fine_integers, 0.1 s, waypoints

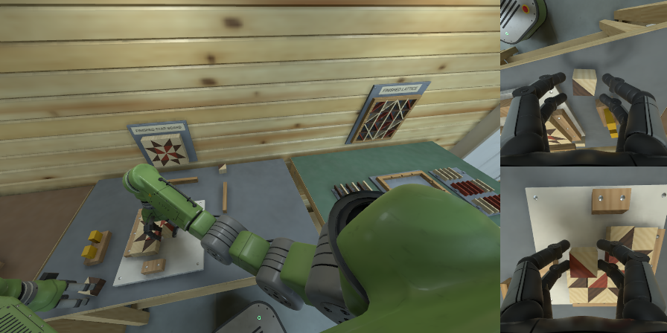R 507 92 99, -20 7 -98, 34 94 0, 39, tips 18 -27 147, 18 27 146, -18 28 147, -18 -28 147. L 466 383 66, 17 -12 -98, 58 81 0, 54, tips 18 35 147, 18 -35 147, -18 -35 146, -18 35 147. Base. Camera 104 -39 724, 62 -36 -70, -50 -86 0
50650,9155,9890,-5050,-28890,-524,3893,1843,-2745,14657,1842,2747,14631,-1842,2785,14662,-1842,-2843,14676,46634,38258,6598,9007,28008,-939,5365,1842,3487,14665,1842,-3478,14657,-1842,-3526,14634,-1842,3464,14676,0,0,0

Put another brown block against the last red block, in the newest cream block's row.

51131,9008,6809,-5041,-28879,-510,4245,1843,-3046,14658,1842,3047,14631,-1842,1885,14362,-1842,-1743,14376,46917,38212,3916,8901,28048,-850,5057,1842,3187,14665,1842,-3178,14657,-1842,-3326,14634,-1842,3164,14676,6,9,0
